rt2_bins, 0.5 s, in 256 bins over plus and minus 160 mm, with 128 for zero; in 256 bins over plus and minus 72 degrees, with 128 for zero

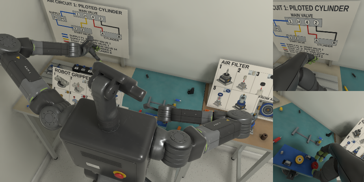R 345 -150 94, -1 0 -100, 99 -15 -1, 29, tips 15 25 124, 24 68 125, 6 69 126, -10 40 65, -21 39 59. L 532 303 270, 29 -51 -81, -87 -50 0, 96, tips 15 12 123, 21 -106 124, 4 -106 125, -13 -107 122, -28 -104 102. Base. Camera -355 -198 1159, 61 19 -77, 30 -95 0

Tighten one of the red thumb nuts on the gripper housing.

0 127 128 128 128 128 223 178 128 128 128 128 128 128 128 128 128 128 128 128 128 128 128 127 127 129 128 128 128 0 128 128 128 128 128 128 128 128 128 128 128 128 128 128 128 128 128 128
